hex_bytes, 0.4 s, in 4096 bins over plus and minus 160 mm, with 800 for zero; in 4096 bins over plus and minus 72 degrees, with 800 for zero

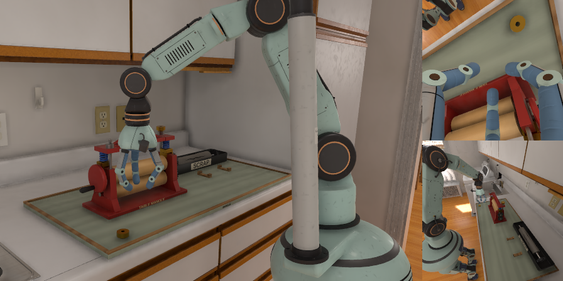R -173 300 877, 1 100 0, -99 1 17, 41, tips 0 -28 147, 24 14 147, -25 14 147. Base. Camera 426, 1 21 98, 100 -4 0

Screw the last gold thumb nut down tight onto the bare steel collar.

A0B85D97C7FF804636B6F800800800800800800800800800800800800
